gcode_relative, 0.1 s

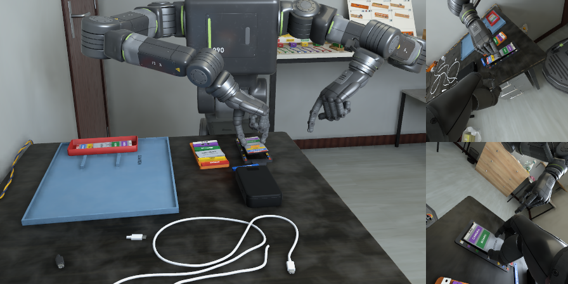R 459 66 782, 0 8 -100, -16 98 8, 20, tips 15 21 125, 14 68 126, 7 45 63, -10 42 56, -22 42 51. L 464 265 822, -3 11 -99, -29 95 11, 0, tips 33 -77 94, 28 -109 121, 6 -41 64, -10 -37 59, -22 -37 55. Base. Camera 1502 31 1161, -94 -6 -35, -6 100 -1

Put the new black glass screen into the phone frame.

T1 G91 G1 X-0.7 Y-0.5 Z-1.7 A0.0 B0.0 C0.0 S4.8
